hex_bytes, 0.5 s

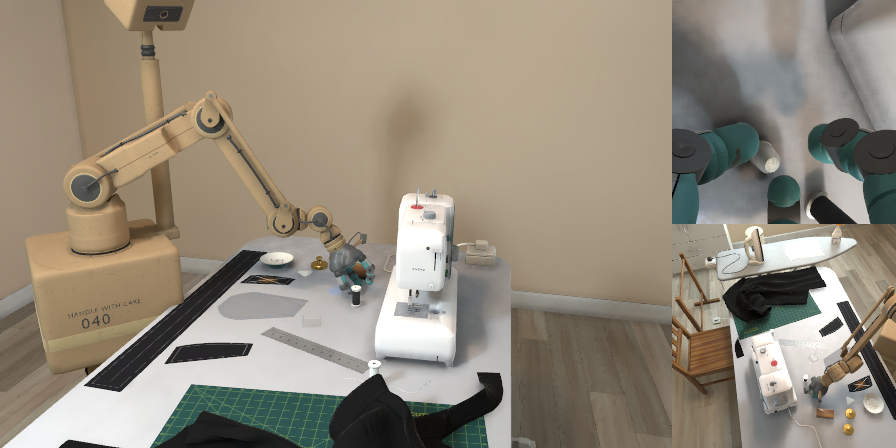R 63 699 1565, 52 84 -14, 20 -27 -94, 36, tips 0 -28 119, 24 14 119, -25 14 119. Camera 732, 0 32 95, 100 1 0

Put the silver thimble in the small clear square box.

7FA7FD813800800800D5580086580179F7C98108667CF814
